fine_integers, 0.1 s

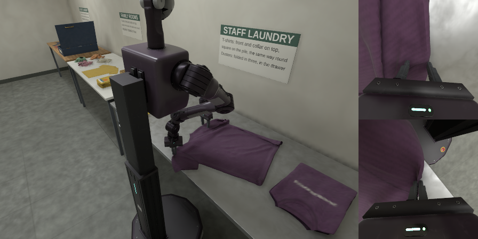R 152 57 815, 5 7 -100, -79 62 0, 3. L 518 136 822, 9 0 -100, 1 100 1, 46. Base. Camera -429 -747 1693, 52 66 -54, 77 -64 -4
15229,5733,81490,-13382,27589,581,296,51764,13594,82217,120,30533,79,4606,0,0,0

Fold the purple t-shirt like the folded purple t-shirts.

15276,5688,81336,-13385,27583,573,556,51683,13163,82115,253,30543,58,4606,-2,2,0
